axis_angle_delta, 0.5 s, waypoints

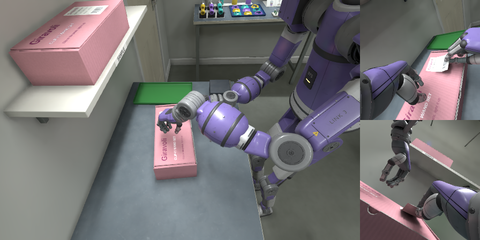R 509 -90 931, 83 -1 -56, 56 -1 83, 0, tips 15 42 124, 17 53 125, 6 44 63, -10 42 56. L 552 34 952, 0 -1 -100, -77 64 0, 21, tips 15 -29 125, 21 -65 126, 4 -66 125, -12 -66 121. Base. Camera 523 555 1552, 0 -69 -73, -100 7 -6

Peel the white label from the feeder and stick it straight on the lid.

right position: -0.5 0.0 -1.5; rotation: -0.09 0.94 -0.32 0.1; gripper: 0.0; thumb: 0.1 0.8 -0.3; index: 0.2 -1.0 -0.4; middle: 0.0 0.0 0.1; ring: 0.0 -0.1 0.0
left position: 0.2 -0.2 -0.2; rotation: 0.00 0.00 -1.00 1.0; gripper: 2.1; thumb: 0.0 0.1 0.0; index: 0.0 0.0 -0.1; middle: 0.0 0.0 0.0; ring: 0.0 0.0 0.0
base: 0.0 0.0 0.0
